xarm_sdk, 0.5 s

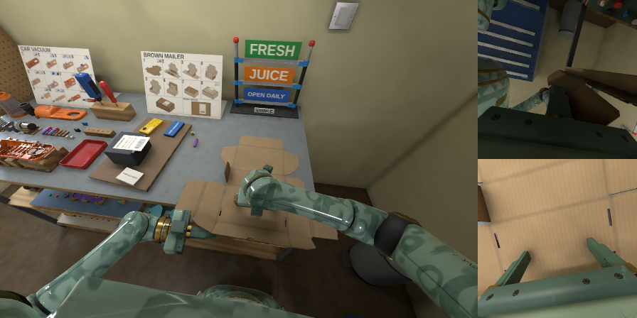R 404 -12 798, 26 0 -97, 0 -100 0, 110. L 287 110 813, 10 -97 -21, 99 10 -1, 0. Base. Head 8 50. Camera 154 11 1336, 64 9 -77, 14 -99 0
right.set_servo_cartesian([404.1, -12.4, 798.2, -180.0, -14.9, -0.2])
right.set_gripper_position(848)
left.set_servo_cartesian([286.6, 110.4, 812.6, -177.8, 77.7, 98.1])
left.set_gripper_position(0)
base.move(0.0, 0.0, 0.0)
head.move(8.0, 50.1)

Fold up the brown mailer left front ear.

right.set_servo_cartesian([404.0, -13.0, 790.3, -180.1, -14.7, -0.4])
right.set_gripper_position(849)
left.set_servo_cartesian([340.0, 108.5, 846.1, -178.9, 72.2, 97.8])
left.set_gripper_position(4)
